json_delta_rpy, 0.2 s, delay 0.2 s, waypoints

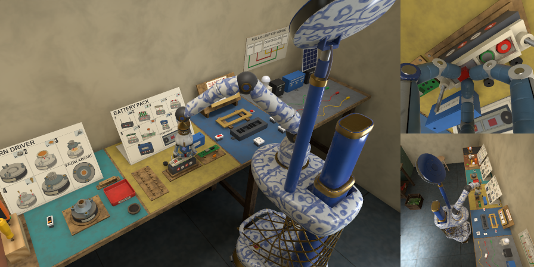R 421 386 84, -2 1 -100, 90 44 -1, 12, tips 0 -18 133, 11 6 133, -11 7 133. Base. Camera -561 991 1138, 64 -46 -62, -58 -81 0

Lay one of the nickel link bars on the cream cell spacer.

{"arm": {"position": {"x": 0.0, "y": 0.0, "z": -0.1}, "rotation": {"roll": 0.0, "pitch": 0.0, "yaw": -0.9}, "grip": 0.04, "thumb": {"thumb_x": 0.0, "thumb_y": 2.4, "thumb_z": -0.8}, "index": {"index_x": -4.2, "index_y": -1.9, "index_z": -1.6}, "middle": {"middle_x": 3.7, "middle_y": -2.5, "middle_z": -2.2}}, "base": {"forward": 0.0, "left": -0.3, "turn_left": 0.0}}
